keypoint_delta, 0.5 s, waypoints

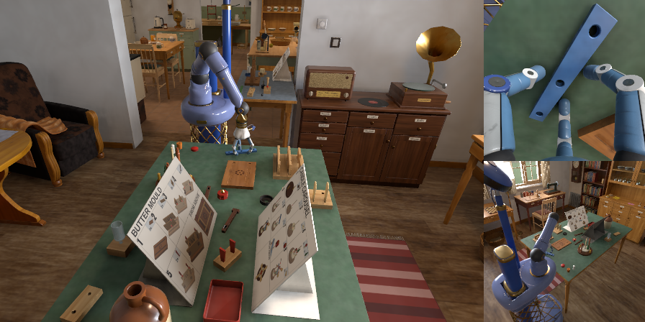R 9 787 1510, 1 100 0, 25 0 -97, 58, tips 0 -37 146, 32 18 146, -32 18 146. Base. Camera 801, 1 49 87, 100 -1 0

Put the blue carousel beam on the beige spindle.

R500501500503499489497499512t500507500i494497500m504498500 B500500500
